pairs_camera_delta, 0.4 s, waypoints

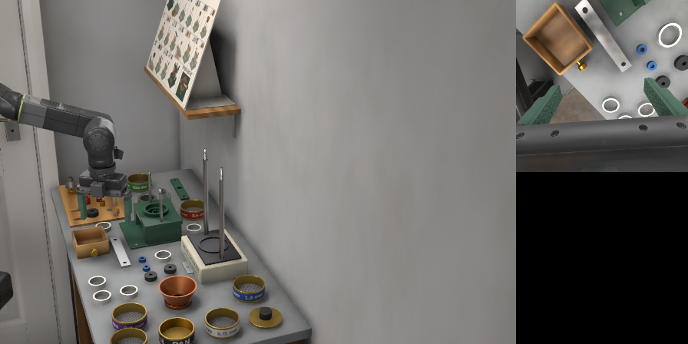R -396 117 1773, -2 91 42, 98 10 -15, 110. Base. Camera 989, 2 -91 -42

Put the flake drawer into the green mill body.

position x=-29 y=-26 z=+62 rotation rx=+0.3 ry=-25.5 rz=-11.6 grip=-50 | base forward=+0 left=+0 turn_left=+0.0
